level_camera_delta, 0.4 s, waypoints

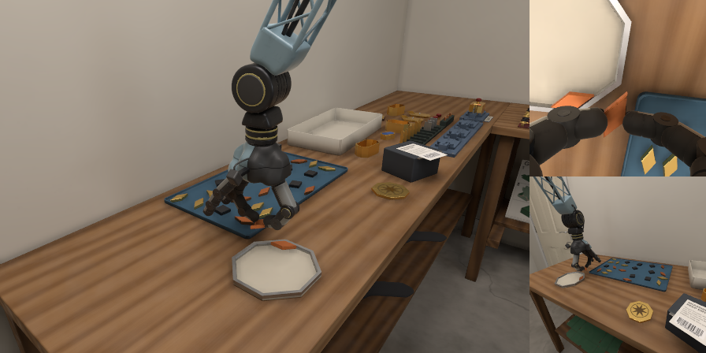R -16 392 656, -3 100 2, -84 -4 55, 13, tips 0 -22 158, 30 113 166, 0 15 160, -30 114 166. Camera 445, -1 41 91, 100 2 0

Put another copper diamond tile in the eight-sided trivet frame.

R494518470499510500496t500501499i500501499m500498499r500505496
